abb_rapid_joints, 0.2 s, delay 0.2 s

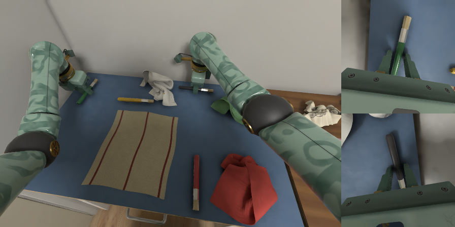R joints 77 -4 -33 37 58 -109 -23, 691 -107 796, 15 -2 -99, 97 -17 15, 28. L joints 59 13 6 63 52 -118 18, 669 360 794, 27 -7 -96, -20 -98 1, 30. Torso joints 232. Base. Head 0 52. Camera 189 0 1258, 62 0 -79, 0 -100 0
T_ROB_R: MoveAbsJ [76.5,-4.1,-32.8,37.4,58.2,-108.7,-22.5], vmax, fine, tool0;
T_ROB_R: g_MoveTo 28.4;
T_ROB_L: MoveAbsJ [59.3,13.1,5.6,62.8,51.9,-118.1,18.4], vmax, fine, tool0;
T_ROB_L: g_MoveTo 29.7;
Set_torso [231.5];
Set_base [0.0,0.0,0.0];
Set_head [0.1,52.0];

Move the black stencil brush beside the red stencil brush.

T_ROB_R: MoveAbsJ [76.3,-4.1,-32.8,37.8,58.2,-108.9,-22.4], vmax, fine, tool0;
T_ROB_R: g_MoveTo 25.4;
T_ROB_L: MoveAbsJ [59.5,13.1,5.5,62.5,51.8,-118.0,18.3], vmax, fine, tool0;
T_ROB_L: g_MoveTo 26.7;
Set_base [0.0,-0.1,0.0];
